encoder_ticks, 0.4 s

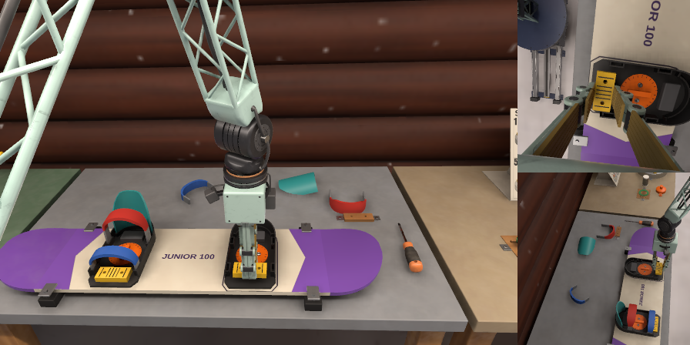R joints 31 34 127 2 19 -122, 540 -302 92, 0 1 -100, 100 -1 0, 34. Torso joints 145. Camera -93 -367 717, 86 5 -51, 4 -100 -3
2399,2440,3497,2067,2259,661,34,145

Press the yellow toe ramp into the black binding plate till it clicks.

2395,2446,3497,2047,2253,684,24,145
